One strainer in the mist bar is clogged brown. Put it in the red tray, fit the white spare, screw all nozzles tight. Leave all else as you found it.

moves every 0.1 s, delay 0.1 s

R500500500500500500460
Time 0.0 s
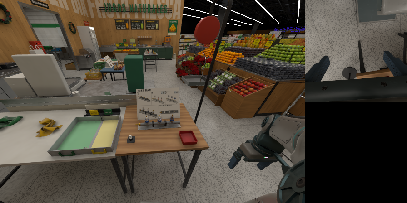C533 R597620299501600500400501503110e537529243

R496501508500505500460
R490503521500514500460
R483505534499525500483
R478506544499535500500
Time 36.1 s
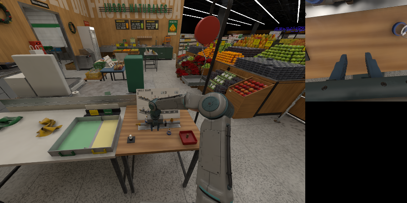C533 R500654381500600500600500506036e556560323

R445500501500497500500
R446501501500497500500
R445502501500496500500
R450503501
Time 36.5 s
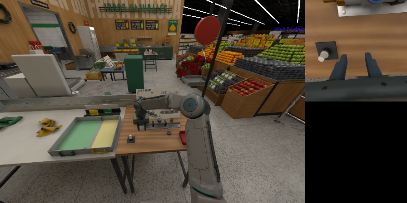C533 R476654382500600499599500511036e540566330

R459503501501498500500
R474502501
R488501500
R498500500
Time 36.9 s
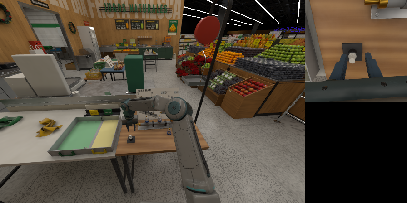C533 R459655382501600500599499514036e527572333

hold
hold
hold
R499505489
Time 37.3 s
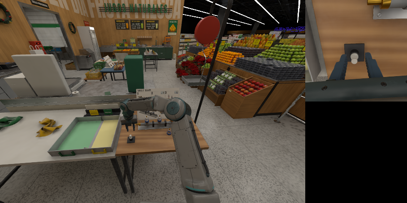C533 R458655382500600500599500514036e526572333

R498510479e505496498
R498515483e503501501
R499520493
R500522498
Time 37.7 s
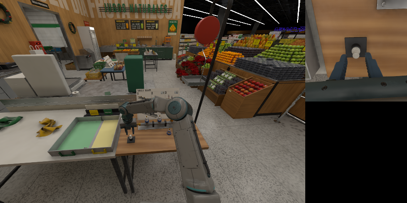C533 R457659377500600500599500514036e527571333

R500520499
R500511500
R500504500
hold
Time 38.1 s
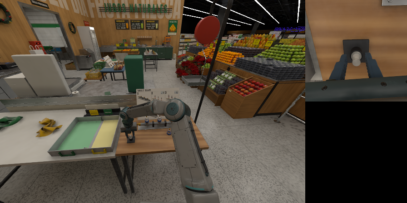C533 R457667376500600500599500514036e526574335

R501500500500499500495
hold
R500500500500500500495
hold
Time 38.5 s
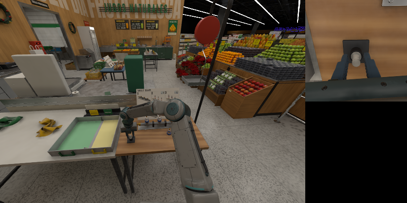C533 R457667376500600500599500515031e527574335

R500500500500500500495
hold
R501499500500500500495
hold
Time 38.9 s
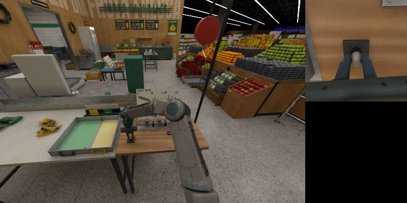C533 R457667376500600500599500515022e526574335

R500500500500500500495
hold
R500500500500500500496
hold
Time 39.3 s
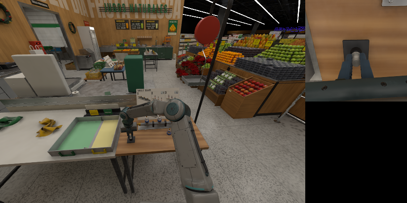C533 R457667376500600500599500515014e527574335

R500500500500500500496
R500500500500500500505
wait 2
R500486500
R500472500
R502461500
R504457502
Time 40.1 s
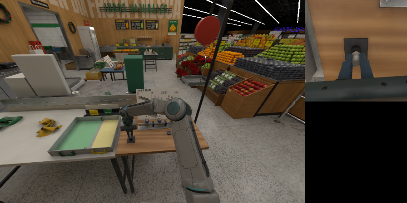C533 R457659376500600500599500515014e528570332

R509456505
R515457507
R525462511
R534469516
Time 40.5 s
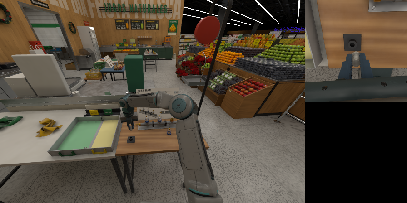C533 R462640378500600501599500515014e533562327

R541481519
R546490521
R548496522
R549499523e528505501
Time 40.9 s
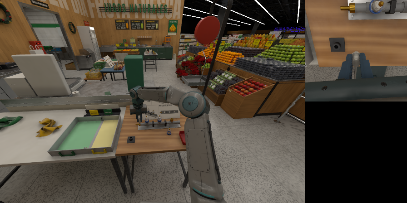C533 R481633387500600500599500515014e543560325

R549500523e527507502
R550501523e524506501
R549500522
R549500523500500500500
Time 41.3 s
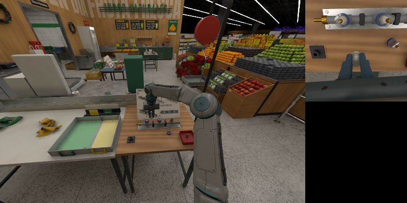C533 R500633395500600500599500515014e552562326

R549500523
R549501523
R549500523500500500500
R548502522
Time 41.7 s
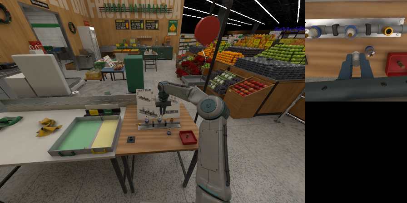C533 R524633407500600500599500515014e562568328

R543510519
R533520515
R520526510
R509526504
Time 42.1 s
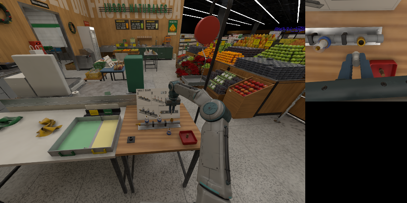C533 R540637413500600500599500515014e566573330

R502516501
hold
hold
hold
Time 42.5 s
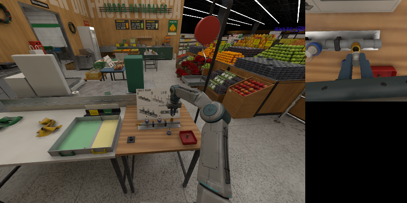C533 R542644415500600500599500515014e567576331

R500508500
R500515500
R500515500
R500510500
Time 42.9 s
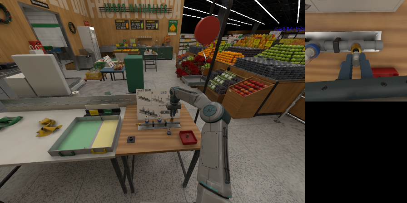C533 R542649415500600500599500515014e568578332

R500509500
R500509500
R499509500
R500509500
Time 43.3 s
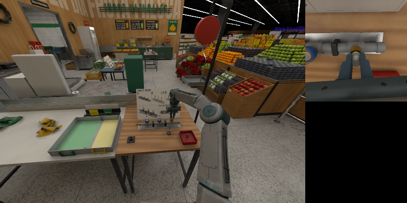C533 R542653415500600500599500515014e568579332

R500506500
hold
hold
R500501500500500500536
hold
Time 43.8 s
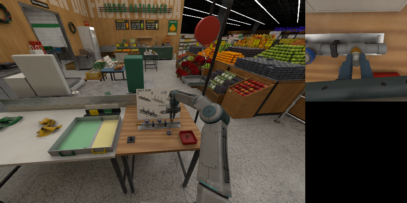C533 R542654415500600500599500515014e568579333

R500501500
hold
R500493500
R500481500
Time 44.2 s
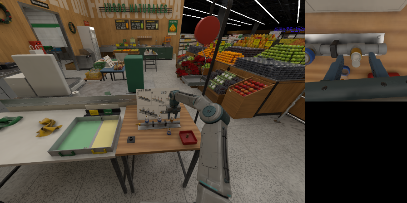C533 R542655415500600500599500515050e568579333

R498474495e502490493
R495473486
R492480475
R489490465
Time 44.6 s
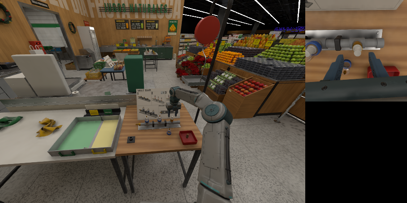C533 R541645412500600500599500515050e569575329

R487501461
R487510462
R489519470
R494525482
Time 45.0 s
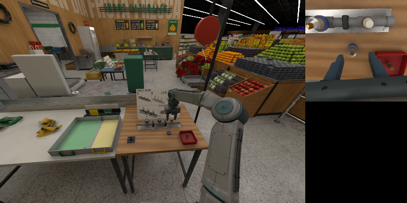C533 R535646395501600501599499515050e572563319

R498522492
R500511498
hold
R499500500
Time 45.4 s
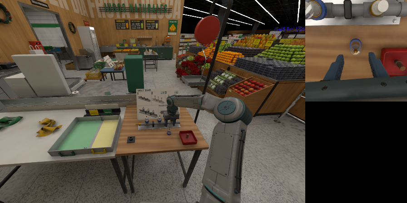C533 R534653391500600500599500515050e573564319

hold
R500506500
R500517499
R500526499
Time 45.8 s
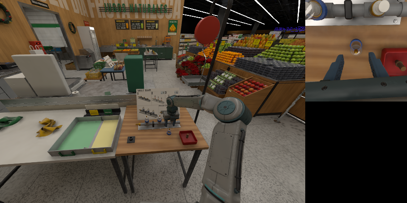C533 R534654392500600500599500515050e573564320

R500529500
R500528500
R500527500
R500520500
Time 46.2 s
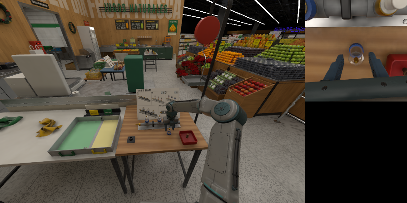C533 R534666391500600500599500515050e573569323

R499509500
hold
hold
R501500500500500500460
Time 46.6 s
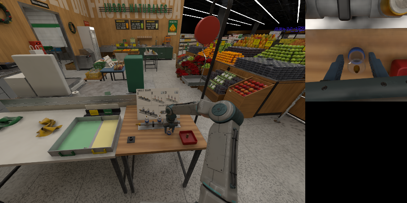C533 R534672391500600500599500515050e573571325

R501500499500500500460
R500500499500500500462
R500500500
hold
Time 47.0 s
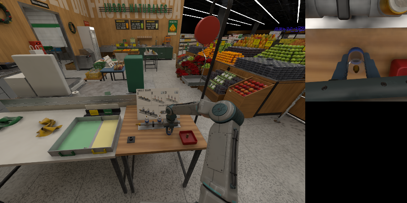C533 R534672391500600500599500515030e573571325

hold
R500487500
R500473500
R500459500
R500453501e501484486
